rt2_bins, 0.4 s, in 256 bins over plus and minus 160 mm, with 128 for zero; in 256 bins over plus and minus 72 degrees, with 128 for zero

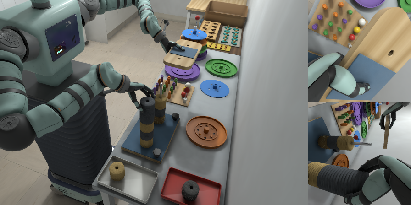R 477 -102 250, 62 -16 -76, 26 97 0, 49, tips 12 8 105, 17 69 105, 3 69 105. L 524 259 295, 99 -16 0, 0 0 100, 15, tips 12 -26 104, 18 -53 106, 4 -53 105. Base. Camera 672 -655 787, -21 71 -67, 95 32 4

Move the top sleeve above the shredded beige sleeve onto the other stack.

0 128 128 129 128 128 128 81 127 121 128 129 133 128 128 132 128 128 128 128 128 128 128 255 128 128 128 128 128 128 128 128 128 128 128 128
